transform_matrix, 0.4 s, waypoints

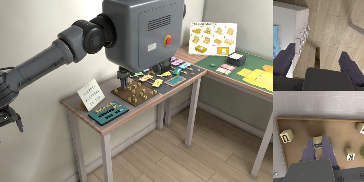R 468 -307 38, 0 0 -100, 21 -98 0, 18. L 337 526 185, 0 0 -100, 0 -100 0, 94. Base. Camera -710 743 977, 60 -60 -53, -71 -71 0
right matrix: 0.977 0.214 0.002 0.468 0.214 -0.977 -0.002 -0.307 0.002 0.003 -1.000 0.038; gripper: 0.018
left matrix: 1.000 0.000 0.000 0.337 0.000 -1.000 0.000 0.526 0.000 0.000 -1.000 0.185; gripper: 0.094
base: 0.000 0.000 0.000

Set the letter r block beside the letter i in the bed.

right matrix: 1.000 0.017 0.003 0.452 0.017 -1.000 -0.002 -0.281 0.003 0.002 -1.000 0.069; gripper: 0.000
left matrix: 1.000 0.000 0.000 0.338 0.000 -1.000 0.000 0.526 0.000 0.000 -1.000 0.185
